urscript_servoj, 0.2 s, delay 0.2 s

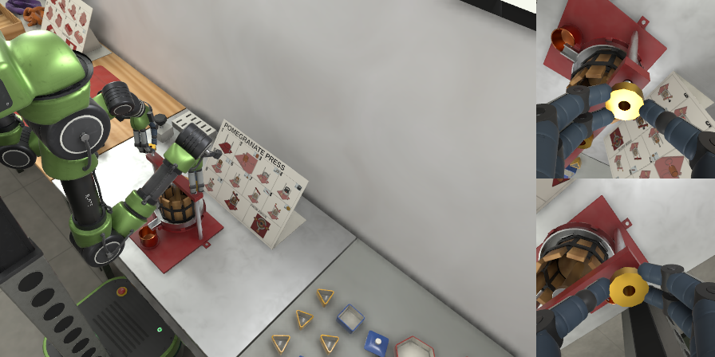R joints 5 -11 133 32 -102 131, 380 -200 309, -6 -6 -100, -55 -83 9, 22, tips 0 -20 144, 12 19 146, -12 21 146. L joints -37 -6 128 -28 -96 -121, 392 23 313, 1 -19 -98, 89 45 -7, 22, tips 0 20 144, 12 -20 147, -12 -17 146. Torso joints 825. Base. Camera -143 -861 1291, 53 39 -75, 65 -76 6
servoj([0.0878, -0.2003, 2.3188, 0.5510, -1.7767, 2.2797]) # right
rq_move(210) # right
set_thumb([0.000, -0.020, 0.144]) # right
set_index([0.012, 0.019, 0.146]) # right
set_middle([-0.012, 0.021, 0.146]) # right
servoj([-0.6529, -0.1089, 2.2328, -0.4912, -1.6716, -2.1196]) # left
rq_move(211) # left
set_thumb([0.000, 0.020, 0.144]) # left
set_index([0.012, -0.020, 0.147]) # left
set_middle([-0.012, -0.017, 0.146]) # left
set_torso([0.825])
set_base([0.000, 0.000, 0.0000])

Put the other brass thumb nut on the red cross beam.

servoj([0.0881, -0.2195, 2.2871, 0.5457, -1.7351, 2.2543]) # right
rq_move(240) # right
set_thumb([0.000, 0.007, 0.132]) # right
set_index([0.012, -0.004, 0.136]) # right
set_middle([-0.012, -0.006, 0.133]) # right
servoj([-0.6536, -0.1093, 2.2342, -0.4918, -1.6725, -2.1195]) # left
rq_move(240) # left
set_thumb([0.000, -0.006, 0.132]) # left
set_index([0.012, 0.009, 0.133]) # left
set_middle([-0.012, 0.005, 0.136]) # left
set_base([0.000, 0.000, 0.0002])
